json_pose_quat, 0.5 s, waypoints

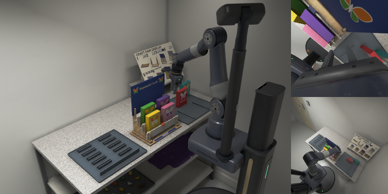R 460 -64 1038, 11 7 -99, 87 -49 6, 40. Base. Camera -543 1163 1821, 64 -62 -46, -70 -71 -2
{"arm": {"position": [0.460, -0.064, 1.038], "rotation": [0.002, -0.860, -0.507, -0.063], "gripper": 0.040}, "base": [0.000, 0.000, 0.000]}

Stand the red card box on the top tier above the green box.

{"arm": {"position": [0.487, -0.133, 1.019], "rotation": [-0.001, -0.932, -0.349, -0.101], "gripper": 0.092}}
